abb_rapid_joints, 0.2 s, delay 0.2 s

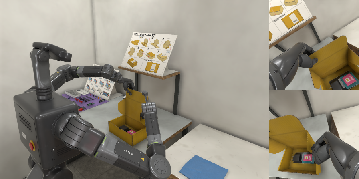R joints 49 44 -38 113 58 -69 85, 509 -116 158, 3 76 -65, 94 -24 -24, 0, tips 21 44 81, 17 47 124, 6 44 74, -10 40 67, -22 39 60. L joints 105 34 -89 100 63 -63 70, 566 50 255, 16 -23 -96, -97 11 -19, 0, tips 17 -44 123, 23 -56 125, 4 -54 124, -12 -53 122, -27 -53 109. Torso joints 294. Base. Camera -275 -806 720, 67 66 -34, 70 -72 0
T_ROB_R: MoveAbsJ [49.2,44.5,-38.0,113.3,58.5,-69.1,85.5], vmax, fine, tool0;
T_ROB_R: g_MoveTo 0.0;
T_ROB_R: Set_thumb [21.5,43.7,80.7];
T_ROB_R: Set_index [17.4,46.7,124.2];
T_ROB_R: Set_middle [5.8,43.6,74.4];
T_ROB_R: Set_ring [-10.0,39.9,66.6];
T_ROB_R: Set_little [-22.3,38.7,60.1];
T_ROB_L: MoveAbsJ [104.8,34.1,-89.4,99.8,63.3,-63.0,70.3], vmax, fine, tool0;
T_ROB_L: g_MoveTo 0.0;
T_ROB_L: Set_thumb [17.1,-43.8,122.8];
T_ROB_L: Set_index [23.5,-56.2,125.2];
T_ROB_L: Set_middle [3.9,-54.2,124.4];
T_ROB_L: Set_ring [-12.5,-52.5,121.7];
T_ROB_L: Set_little [-26.8,-53.1,109.0];
Set_torso [294.1];
Set_base [0.0,0.0,0.0];

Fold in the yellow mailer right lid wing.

T_ROB_R: MoveAbsJ [47.4,37.4,-42.5,122.2,30.6,-78.4,108.0], vmax, fine, tool0;
T_ROB_R: Set_thumb [22.0,43.4,81.2];
T_ROB_R: Set_index [17.3,44.1,123.4];
T_ROB_R: Set_middle [5.8,43.6,74.3];
T_ROB_R: Set_ring [-10.0,39.9,66.5];
T_ROB_R: Set_little [-22.3,38.9,60.4];
T_ROB_L: MoveAbsJ [103.9,33.8,-90.1,99.8,62.8,-62.9,70.9], vmax, fine, tool0;
T_ROB_L: Set_thumb [19.3,-70.8,108.1];
T_ROB_L: Set_index [19.9,-39.1,117.4];
T_ROB_L: Set_middle [4.9,-46.4,121.2];
T_ROB_L: Set_ring [-11.9,-48.1,119.8];
T_ROB_L: Set_little [-26.8,-51.6,108.5];
Set_base [0.1,0.1,0.0];
